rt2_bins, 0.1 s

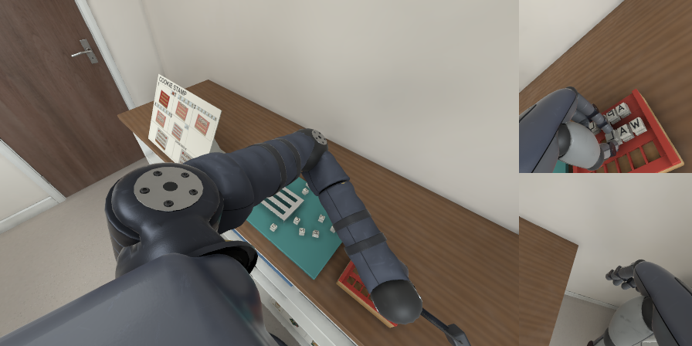R 486 -199 471, 0 0 -100, 100 0 0, 96, tips 15 -12 123, 21 106 124, 4 106 125, -13 107 122, -28 104 102. L 445 49 54, 4 1 -100, -95 -31 -4, 3, tips 16 -34 124, 16 -58 126, 7 -45 63, -10 -43 56, -22 -42 51. Base. Head 59 47. Camera 92 68 651, 35 58 -73, 85 -52 0

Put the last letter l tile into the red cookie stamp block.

0 128 128 128 128 128 128 0 128 128 128 128 128 128 128 128 128 128 128 128 128 128 128 128 128 126 128 128 128 255 128 128 128 128 128 128 128 128 128 128 128 128 128 128 128 128 128 128 128 128
